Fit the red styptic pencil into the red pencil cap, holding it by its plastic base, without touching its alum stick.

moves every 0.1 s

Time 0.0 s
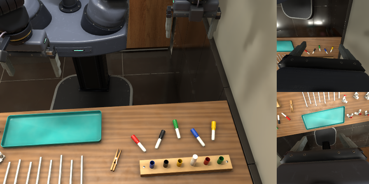C554 R433639371500600500400500504110e386558429 L537639406500600500600500497110e507552473

R499499501 L499499501500500500485
L495504496500498500500
L488512487499494499470
L480519478498491499500
L474524472498488499477
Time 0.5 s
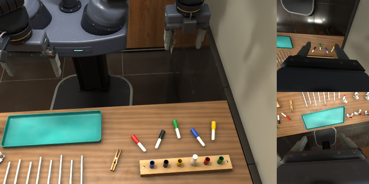C554 R433639371500600500400500504110e386558429 L531646399501600499600499507073e509552468

L471525468498486498500
L469525466497486498483
L467525464496485499500
L468525464496485499484
L469525464497486499500
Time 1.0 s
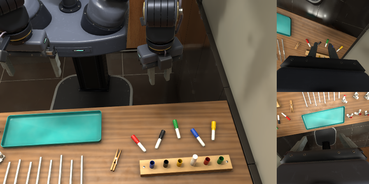C554 R433639371500600500400500504110e386558429 L514661379505600495594497534034e514556448

L469526465497486500500
L469530466496485500500
L472532467496485499500
L476534471496487499500
L479539475497490500500
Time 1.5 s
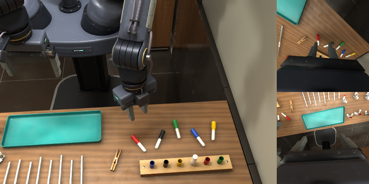C554 R433639371500600500400500504110e386558429 L499679361507599491582499557034e510565423

L486538483498493500500
L494534490498496500500
L498523496
hold
L500500501
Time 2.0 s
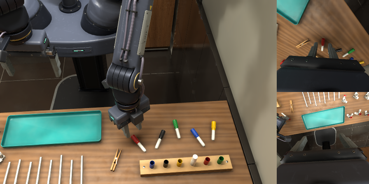C554 R433639371500600500400500504110e386558429 L496692357508599490579500561034e506573411

hold
hold
hold
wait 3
L500504501
L500511501
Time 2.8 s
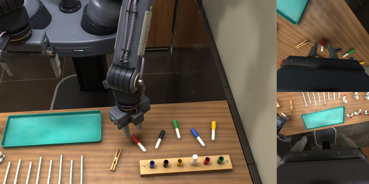C554 R433639371500600500400500504110e386558429 L496693357508599489579500561034e506573410

L500513501
L500512500501499500500
L501511500
L501510500500500500500
L500508500
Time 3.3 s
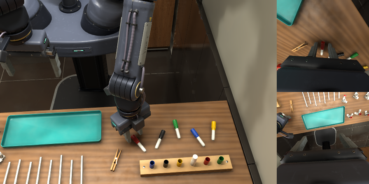C554 R433639371500600500400500504110e386558429 L497700356508599490579500561034e505577406

L500507501
L500505501
L500503500
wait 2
L499499501500500500466
hold
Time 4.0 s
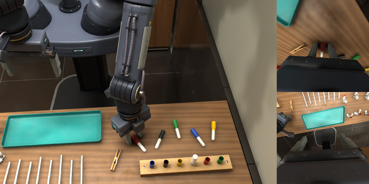C554 R433639371500600500400500504110e386558429 L497702356508599490579500561034e505579404

hold
hold
hold
hold
hold
hold
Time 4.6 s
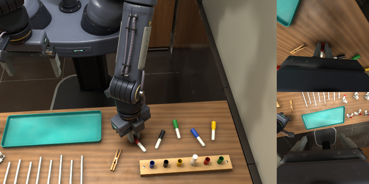C554 R433639371500600500400500504110e386558429 L497702356508599490579500561013e505579404

L500484501499498500500
L501469500497495501500
L503465498492488504500
L505470496487480508500
L507475494484475510500
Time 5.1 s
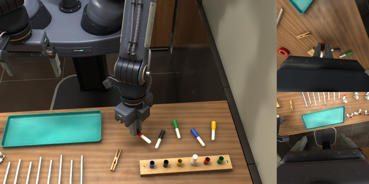C554 R433639371500600500400500504110e386558429 L499688355503597477562516577013e506570414

L510480493484473511500
L512483492484474512500
L515484491484474513500
L518485490485475514500
L521485490484475514500
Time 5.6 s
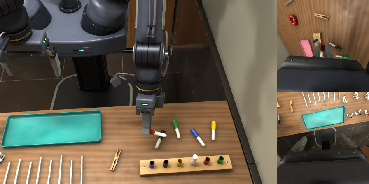C554 R433639371500600500400500504110e386558429 L507679349499586450511550586013e509564423

L523487490484475515500
L524487489485475515500
L526488489485476516500e517505505
L527489489484477516500e519508504
L528490489484477517500e520510503
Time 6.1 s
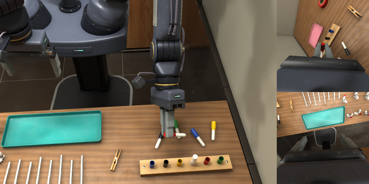C554 R433639371500600500400500504110e386558429 L520673343503570429462566564013e518566427

L528491489484477517500e519511500
L526492489484478517500
L526493490484478518500
L525493491483479518500
L524494492483479517500
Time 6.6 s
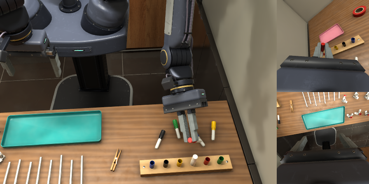C554 R433639371500600500400500504110e386558429 L537669336518547414418556513013e528573427

L522495493482479518500
L519496495481480518500
L517498496481481518500
L515499497481482518500e511522488
L512501498481483516500
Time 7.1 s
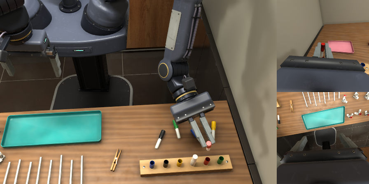C554 R433639371500600500400500504110e386558429 L546669334536528411408525471013e536583422

L509503498483485514500
L506508500488490510500
L503511500492494506500
L501507500495497503500
L499501501
